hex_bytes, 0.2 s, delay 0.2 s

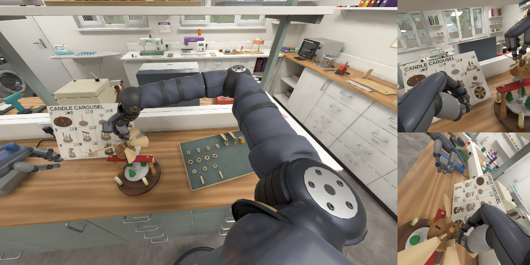R -299 387 383, -3 100 8, -96 -5 28, 0, tips 16 38 124, 17 53 126, 6 45 63, -11 43 56, -22 41 51. L -534 426 292, 53 78 34, 0 40 -92, 5, tips 15 -37 125, 21 -57 126, 4 -57 126, -12 -57 122, -28 -60 109. Base. Head -41 43. Camera 638, 0 68 73, 100 0 0

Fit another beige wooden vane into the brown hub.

800800800800800800FFF800800800800800800800800800800800800800800800800800800800800800F1F800800800800800800800800800800800800800800800800800800800800
